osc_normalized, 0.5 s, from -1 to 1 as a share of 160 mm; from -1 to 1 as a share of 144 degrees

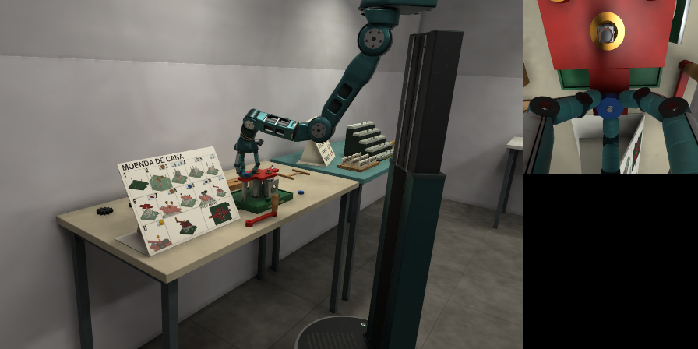R 487 -226 145, 0 1 -100, -31 95 1, 23, tips 0 -21 152, 16 9 151, -17 10 152. Base. Camera 508 1330 576, -5 -96 -27, -100 4 4

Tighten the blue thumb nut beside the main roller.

[0.002, -0.002, -0.001, -0.001, 0.001, -0.437, 0.89, 0.000, -0.006, 0.005, 0.012, 0.006, 0.008, -0.001, 0.000, 0.005, 0.000, 0.000, 0.000]
